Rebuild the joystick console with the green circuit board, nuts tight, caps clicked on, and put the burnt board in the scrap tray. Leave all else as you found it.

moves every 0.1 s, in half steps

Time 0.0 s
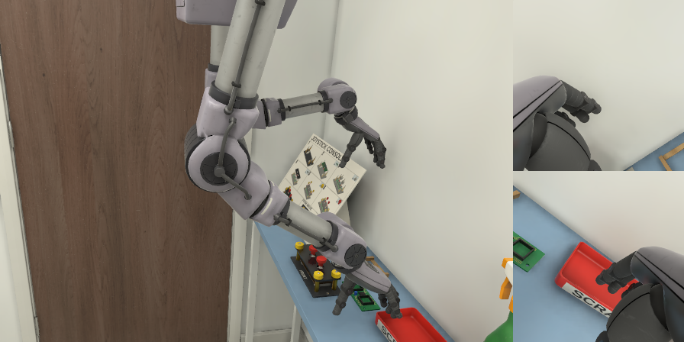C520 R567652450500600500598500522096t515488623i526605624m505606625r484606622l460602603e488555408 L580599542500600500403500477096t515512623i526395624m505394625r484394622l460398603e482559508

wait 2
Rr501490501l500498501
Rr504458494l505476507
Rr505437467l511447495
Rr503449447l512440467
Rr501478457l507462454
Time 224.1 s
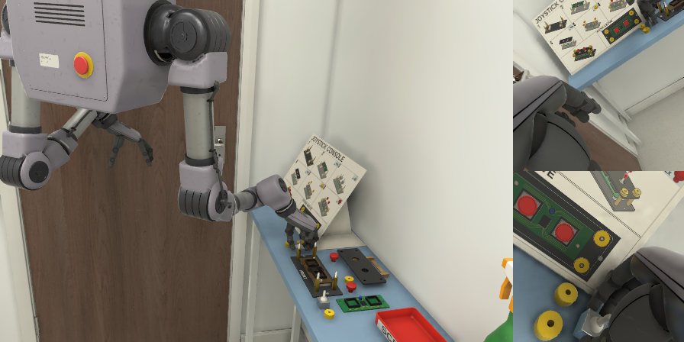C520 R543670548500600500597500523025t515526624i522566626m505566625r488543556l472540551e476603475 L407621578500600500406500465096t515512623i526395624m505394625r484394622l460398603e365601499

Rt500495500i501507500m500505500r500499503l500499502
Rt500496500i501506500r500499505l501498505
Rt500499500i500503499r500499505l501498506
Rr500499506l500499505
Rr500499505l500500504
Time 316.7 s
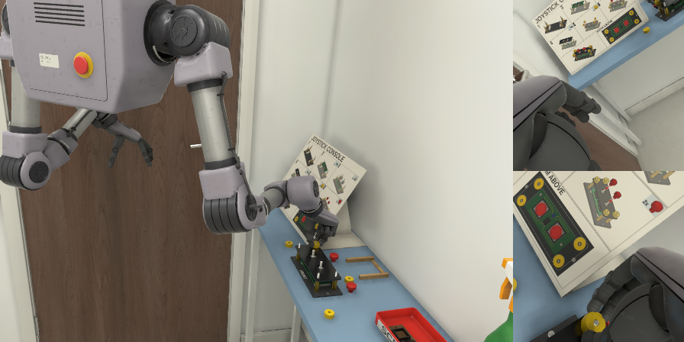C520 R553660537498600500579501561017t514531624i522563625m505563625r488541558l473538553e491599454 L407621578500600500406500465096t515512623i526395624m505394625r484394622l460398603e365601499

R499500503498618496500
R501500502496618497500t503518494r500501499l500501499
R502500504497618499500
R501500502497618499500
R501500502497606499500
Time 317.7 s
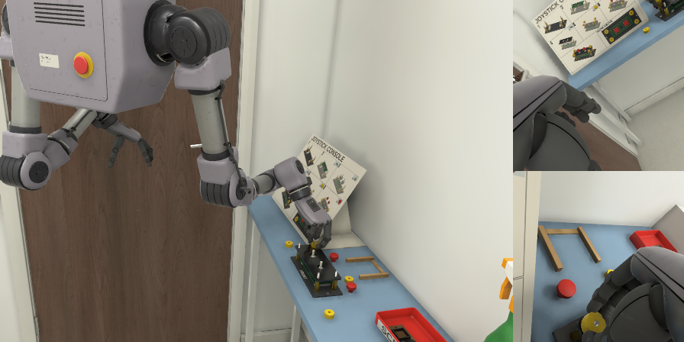C520 R554660537501600500574500433017t514531624i522562626m505563625r488542556l472540551e487600488 L407621577500600500406500465096t515512623i526395624m505394625r484394622l460398603e365601499

R498500501500498500500t501505499i500497499m500497499l500501500
Rt500499500i500501500m500501500l500499500
R498500501501490502500l500499501
R498500501499454503500t500499500m500501500
R498500501500418500500t500499500i500500499
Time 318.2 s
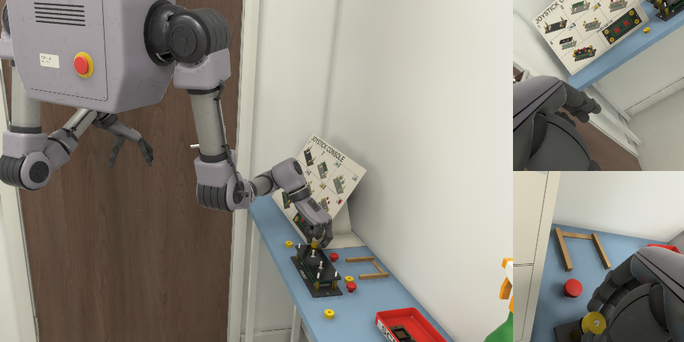C520 R553660537499600500588500453021t514529624i522565626m505566626r488542556l472539552e485601484 L407621578500600500406500465096t515512623i526395624m505394625r484394622l460398603e365601499

R497500499500402500500t500497500i500502500m500502500
R499500498500396500500t500495500i501506499m500504499r500499503l500499502
R499500498502396499500t501496501r500499505l500499504
R499500498503398501500i500503500m500502500r500498506l500499505
R499500498503396501500t501499500r500499506l500499505
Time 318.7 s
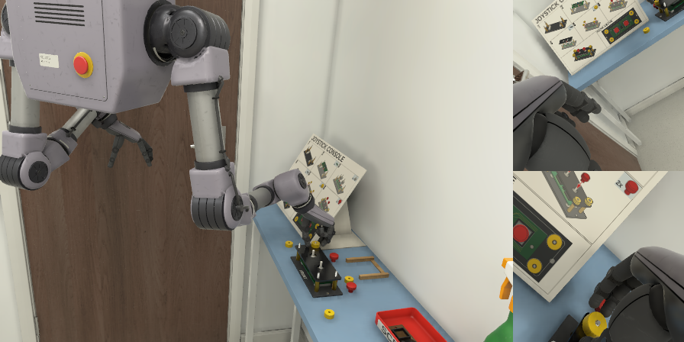C520 R553660537500600499588501547031t515524625i523570625m505569625r489540562l473538556e485601460 L407621578500600500406500465096t515512623i526395624m505394625r484394622l460398603e365601499

R501500497503396501500
R502500495501398502500i500499500r500500503l500500502
R503500496501396502500l500500501
R501500497501394502500
R501500497501396502500
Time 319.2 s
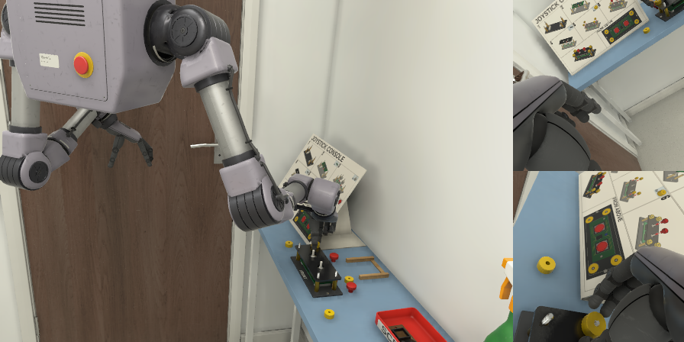C520 R553660536502600499511501599030t515525624i523570625m505569625r489540566l473538559e505592447 L407621578500600500406500465096t515512623i526395624m505394625r484394622l460398603e365601499

R501500497500396504500
R504498498500394504500
R504498500500396504500t499499501
R500498500500404504500
R498498501500438504500
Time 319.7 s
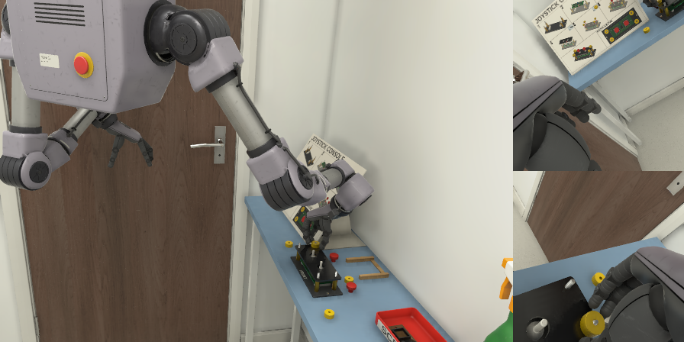C520 R553660537501600501427500569031t515524625i523570625m505569625r489540566l473538559e521587463 L407621578500600500406500465096t515512623i526395624m505394625r484394622l460398603e366601499

R498498501499478503500
hold
hold
R500500500
hold
Rt500505500i500497500m500497500
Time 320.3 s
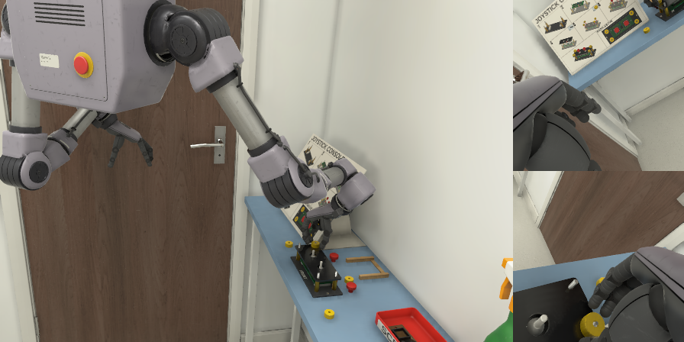C520 R553660536500600500425500566031t515524625i523570625m505569625r489540566l473538559e521587467 L407621578500600500406500465096t515512623i526395624m505394625r484394622l460398603e365601499

R502500499t500507500i500495500m500495500
R502500499500502500500m500495500
Rt500506500i500495500m500495500
R500500500500504500500t500501499i500495500m500495500
Rt501503499i500499500m500499500
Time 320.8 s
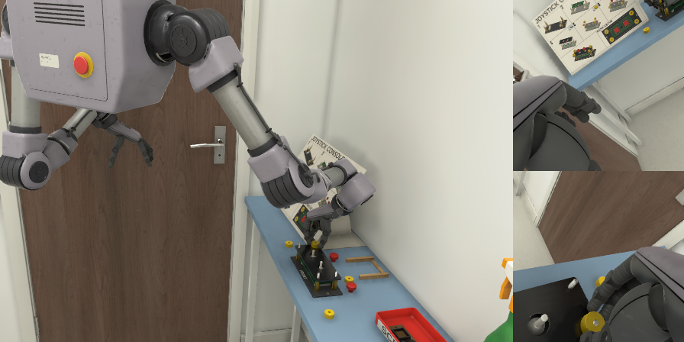C520 R553659536500600500426500567020t514529625i522564626m505564626r489540566l473538559e522587466 L407621578500600500406500465096t515512623i526395624m505394625r484394622l460398603e365601499

R499500498500516500500t501512496i500496498m500496497r500500499l500500499
R499500498500542500500t502522493i499492497m500492496r500500497l500500497
R500500500500558500500t503527490i499489496m500489495
R498500501500562500500t504525491m500488495r500500497
R499500503500564500500r500500497l500500498
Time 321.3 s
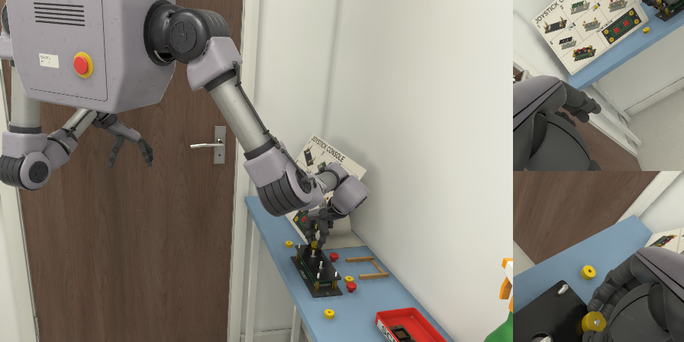C520 R553660536500600499457501590017t513532624i522563625m505564625r489540563l473538556e519587455 L407621577500600500406500465096t515512623i526395624m505394625r484394622l460398603e365601499

R499500503502564499500l500500498
R501500502502564499500t505521493i499491498m500489496r500500497l500500498
R499500503502564499500l500501498
R499500503500566500500t507523492i499490497m500488495r500501497l500501498
R501500502500566500500t507524491l500501498
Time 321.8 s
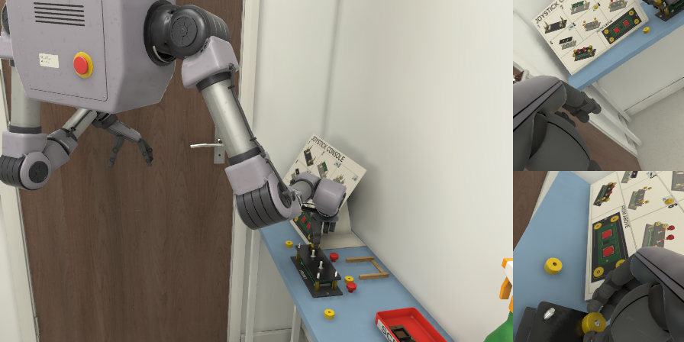C520 R553660536499600500516500599016t512532624i522562625m505564625r488541558l473538553e507591447 L407621577500600500406500465096t515512623i526395624m505394625r484394622l460398603e365601499

R501500502499564498500r500501498l500501498
R501500502499564498500t508524491r500501499
R503500501499566498500
R503500501499566498500
R502500499500500500500t511524491m500487494r500501499l500501499
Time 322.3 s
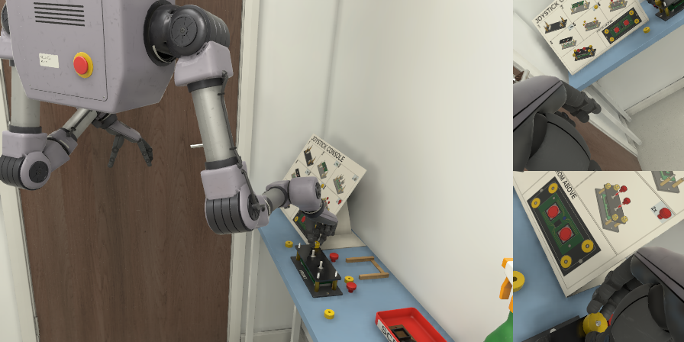C520 R552660537499600500569500572016t510532624i522561625m505565625r488542556l472539551e493598451 L407621578500600500406500465096t515512623i526395624m505394625r484394622l460398603e365601499

hold
hold
Rt502523492m500487495
hold
hold
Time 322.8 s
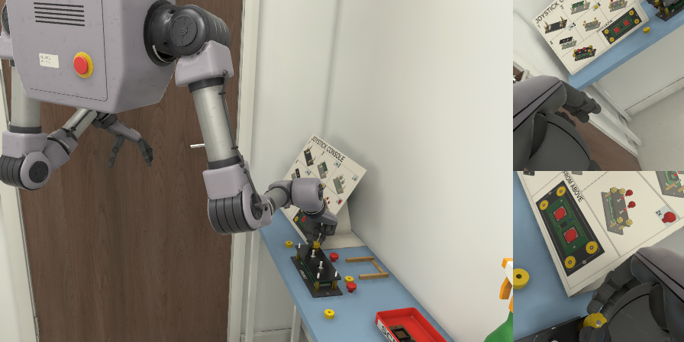C520 R552660537499600500560500580015t517533624i522561625m505565625r488543556l472540550e495597449 L407621578500600500406500465096t515512623i526395624m505394625r484394622l460398603e365601499

R504498498499512498500
R504498498499530498500
R506498499499542498500t501522492m500486494
R506498499499546498500
R507498496499546498500
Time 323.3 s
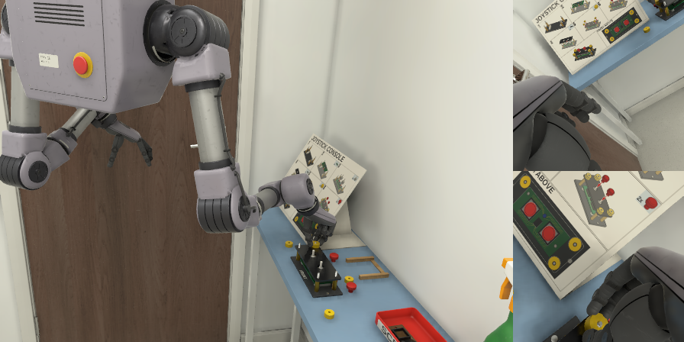C520 R552660537499600501581500558015t513532624i522560624m505566626r488543556l472540550e490599454 L406621578500600500406500465096t515512623i526395624m505394625r484394622l460398603e365601499

R507498496497544499500
R504500498500496500500t507523491i500495498
hold
R504498491t504523491i500496499m500483493
hold
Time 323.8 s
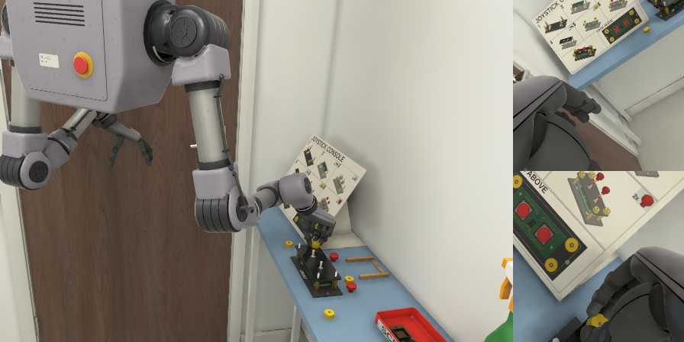C520 R552660538499600501583500556012t517535624i521559624m505565625r488543556l472540550e488600455 L407621578500600500406500465096t515512623i526395624m505394625r484394622l460398603e365601499

Rt501521492
hold
R503500496500500500500
hold
R503500496
Rt500521492
R502500499500500500500
hold
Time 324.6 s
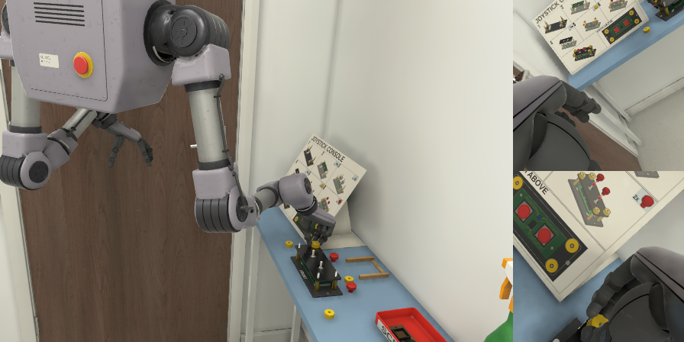C520 R552660538499600502582499557012t516535624i521558624m505565625r488543556l472540550e488600455 L407621578500600500406500465096t515512623i526395624m505394625r484394622l460398603e365601499

hold
hold
hold
R502500499t499521492i500496499m500483492
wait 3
Rt500514495i500498499m500488495
Rt500503499i500499500m500497499
Rt500499500i500501500m500501500
hold
Ri500501500m500501500
Rt500500499i500501500m500501500
Rt500497500i500504500m500504500
Rt499491500i501511501m500507500r500498504l500499503
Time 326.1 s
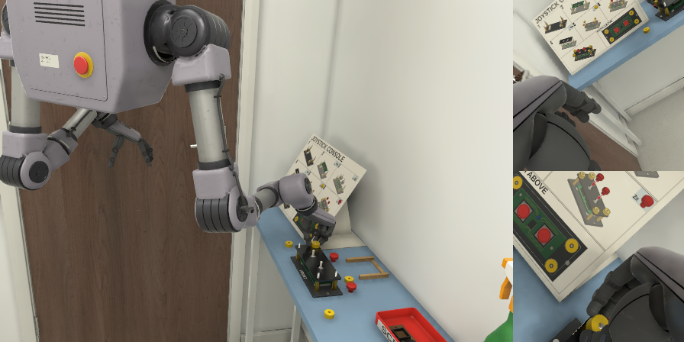C520 R552660538499600502582500557020t516530624i522561624m505569626r488543556l472540550e488600455 L407621578500600500406500465096t515512623i526395624m505394625r484394622l460398603e365601499

Rt499489500i501514501r500499505l501498505
Rt499493500i501508501m500503500r500499505l501498506
Rt500498500m500499500r500499506l500499505
Rm500498500l500499504
R500496500r500499504
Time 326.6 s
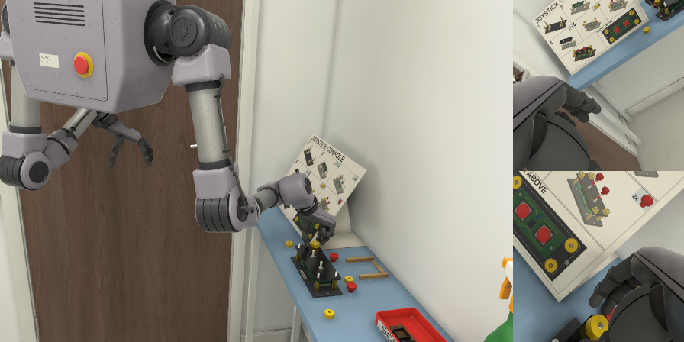C520 R552660538499600502582500557035t515522624i523571625m505572626r489540564l473537558e488600455 L407621578500600500406500465096t515512623i526395624m505394625r484394622l460398603e365601499

R501482497497502499500
R498472501497494499500
R482474518500468500500
R469484532500446500500
R466494538499436498500
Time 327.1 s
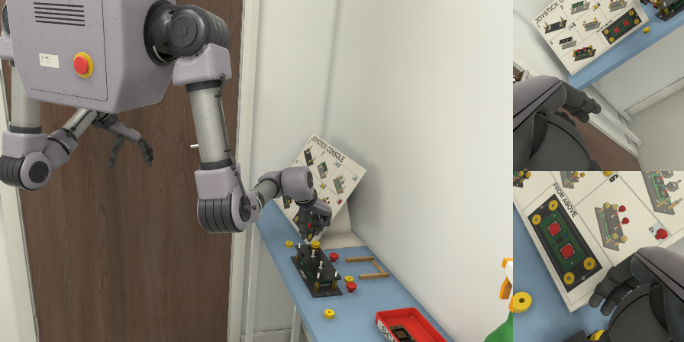C520 R548654542500600500564500577034t515522624i523571625m505572626r489540566l473537559e489599454 L407621578500600500406500465096t515512623i526395624m505394625r484394622l460398603e365601499

R467502537500432500500
R470506534500432500500
R471508531500434500500
R468514534500432500500
R470520534500434500500
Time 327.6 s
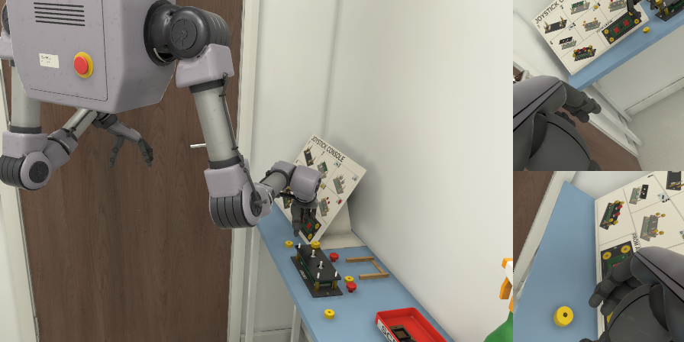C520 R539657551501600500506500600034t515522624i523571625m505572626r489540566l473537559e495599459 L407621578500600500406500465096t515512623i526395624m505394625r484394622l460398603e365601499

R473530530501438502500
R480532522501452502500
R490524512501476502500
R497514504
R499506498500498500500
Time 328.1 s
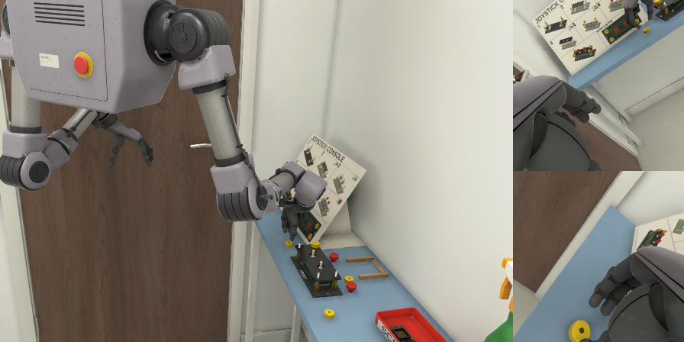C520 R536663555501600500478500598034t515522624i523571625m505572626r489540566l473537559e498599467 L407621578500600500406500465096t515512623i526395624m505394625r484394622l460398603e365601499

R500502500
hold
R500500500
R500504500
R501520502498502501500
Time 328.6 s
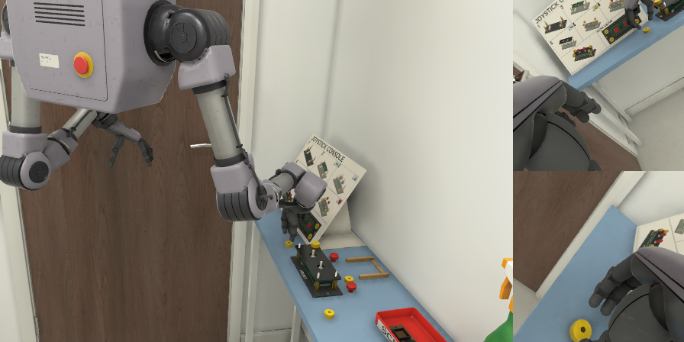C520 R536664555501600500477500597034t515522624i523571625m505572626r489540566l473537559e498599467 L407621578500600500406500465096t515512623i526395624m505394625r484394622l460398603e365601499

R500532504
R500536504
R500532500
R500518500
hold
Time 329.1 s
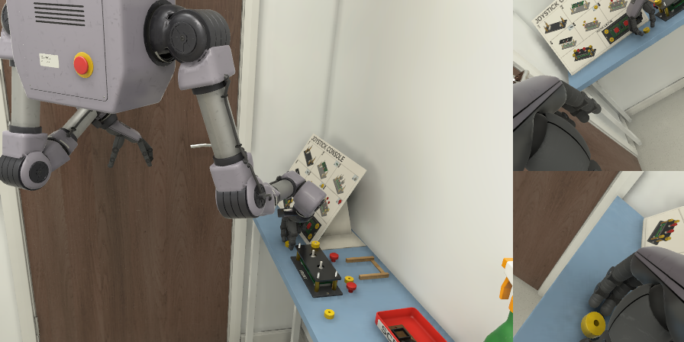C520 R536672556500600500478500598034t515522624i523571625m505572626r489540566l473537559e497599471 L407621578500600500406500465096t515512623i526395624m505394625r484394622l460398603e365601499

hold
hold
Rt500502500i500497500m500497500
Rt500504500i500495500m500494500
Ri499495500
Rt500504500i499495500m500494500
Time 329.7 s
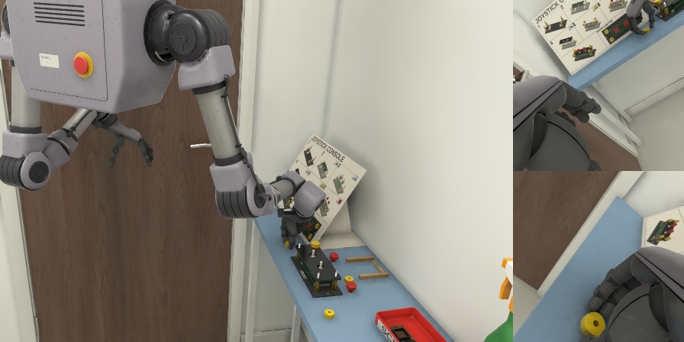C520 R536671556500600500478500598026t515526624i522566625m505566626r489540566l473537559e497599471 L407621578500600500406500465096t515512623i526395624m505394625r484394622l460398603e365601499

Rt500503500i499495500m500494500
Rt500503500i499494500m500494500
Rt500501501i499494500m500497500
Rt500501500i500498500m500498499
Rt501509498i500497499m500496498r500500499
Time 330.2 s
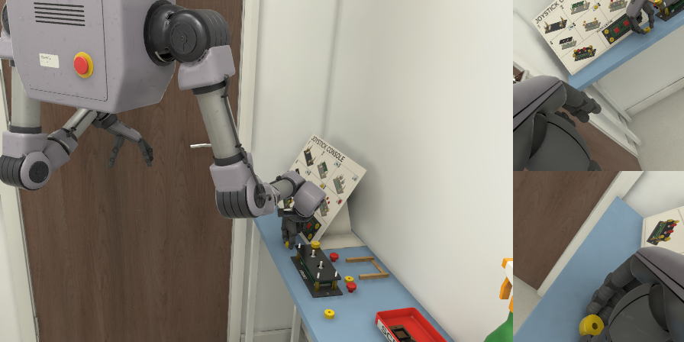C520 R536671556500600500478500598020t515526625i522561626m505561626r489540566l473537559e497599471 L407621578500600500406500465096t515512623i526395624m505394625r484394622l460398603e365601499

Rt502516495i500494497m500493496r500500497l500500498
R499498498t502520494i499491497m500491496
R500490500i499491497r500500497l500500497
R502480495500492500500i499490497m500490497r500500497
R506462481500474500500l500500498
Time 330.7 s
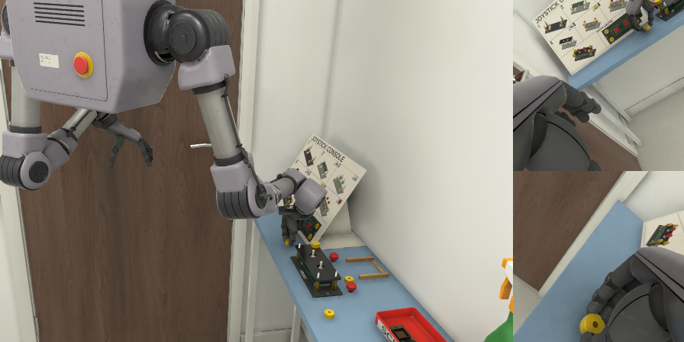C520 R536668555501600500473501596017t515529624i522561625m505561626r489540561l473537556e498599470 L407621578500600500406500465096t515512623i526395624m505394625r484394622l460398603e365601499

R508450469501458502500m500490496r500500497l500500498
R512450462499446503500
R511458460499440503500r500501497l500501498
R510460459501436502500
R511460456500436500500
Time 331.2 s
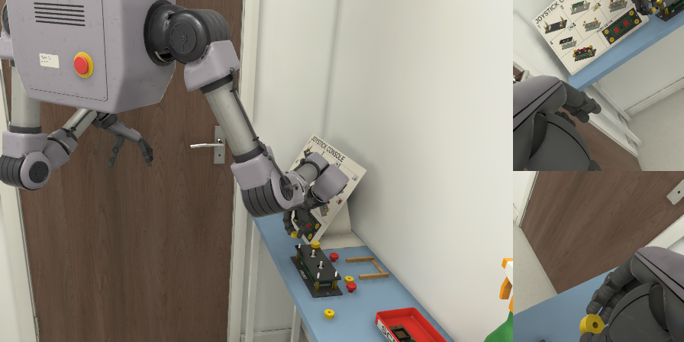C520 R539656544501600500429500570017t515529624i522561625m505560626r488541557l473538553e511593465 L407621578500600500406500465096t515512623i526395624m505394625r484394622l460398603e365601499

R513460455498436501500t502519494r500501499l500501498
R512462453499440503500
R511466456499452503500
R510476463498466501500r500501499l500501499
R505492479498482501500
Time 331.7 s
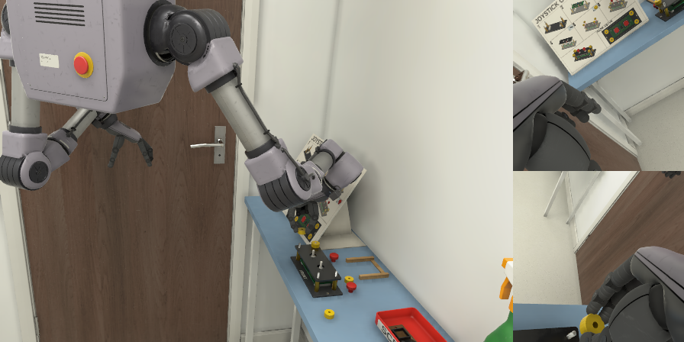C520 R542648533501600500406501533017t515529624i522561625m505560626r488542556l472539551e520588463 L407621577500600500406500465096t515512623i526395624m505394625r484394622l460398603e365601499

R501504493
R498506501
hold
hold
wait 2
R500502500
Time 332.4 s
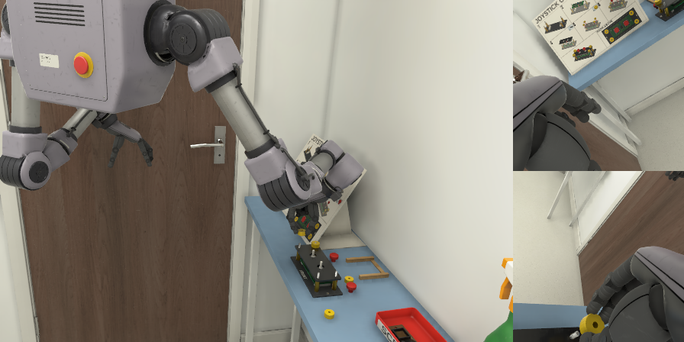C520 R541648533500600500405500532017t515529624i522561625m505560626r488543556l472540551e520588464 L407621578500600500406500465096t515512623i526395624m505394625r484394622l460398603e365601499

R500506500
R500508500
R498510501
R498510501
R498510501
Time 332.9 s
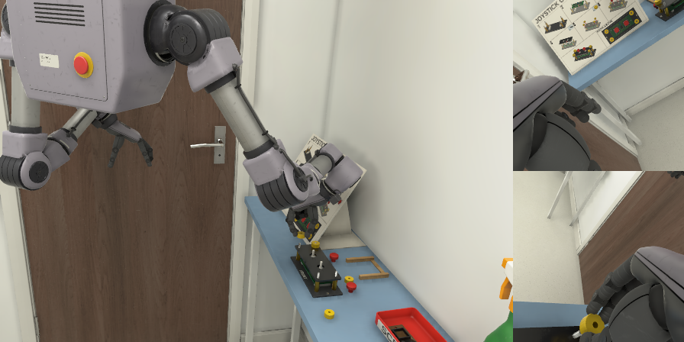C520 R541651533500600500405500532017t515529624i522561625m505560626r488543556l472540551e519589465 L407621578500600500406500465096t515512623i526395624m505394625r484394622l460398603e365601499

R498510501
R498510501
R500510500
R500510500
R500510500
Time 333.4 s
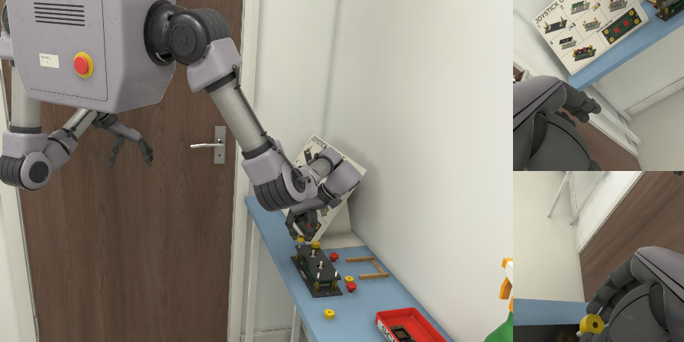C520 R541654533500600500405500532017t515529624i522561625m505560626r488543556l472540551e518590466 L407621578500600500406500465096t515512623i526395624m505394625r484394622l460398603e365601499

R498512501
R500510500
R500510500
R500508500
R500508500
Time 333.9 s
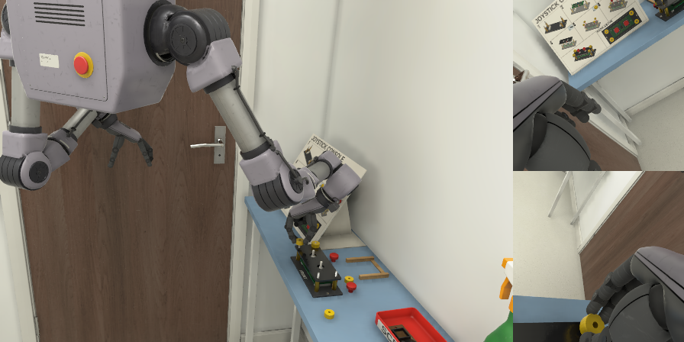C520 R541657533500600500405500532017t515529624i522561625m505560626r488543556l472540551e517590468 L407621578500600500406500465096t515512623i526395624m505394625r484394622l460398603e365601499

R500508500
R500508500
R500508500
R500508500
R500508500
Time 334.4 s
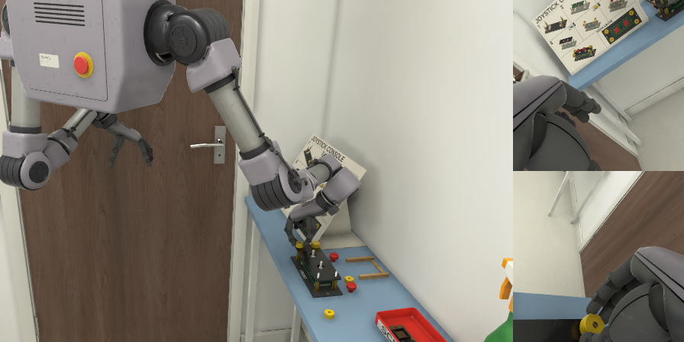C520 R541659533500600500405500532017t515529624i522561625m505560626r488543556l472540551e516591469 L407621578500600500406500465096t515512623i526395624m505394625r484394622l460398603e365601499

hold
hold
R500502500500514500500t501520494
R501502497500552500500
R501500497500590500500
